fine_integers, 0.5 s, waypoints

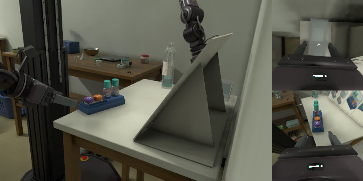R 225 -195 60, 20 86 -47, 97 -23 0, 74. L 532 299 66, 46 0 -89, -2 -100 0, 76. Base. Camera 691 -599 289, -47 83 -31, 86 51 5
22482,-19539,6033,-17736,-13957,-10576,7436,53210,29875,6608,30535,-270,7354,7608,0,0,0

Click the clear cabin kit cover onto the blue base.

22450,-19543,6034,-17728,-13948,-10581,7436,53792,29834,5468,30530,-261,7398,7608,-8,-2,-1
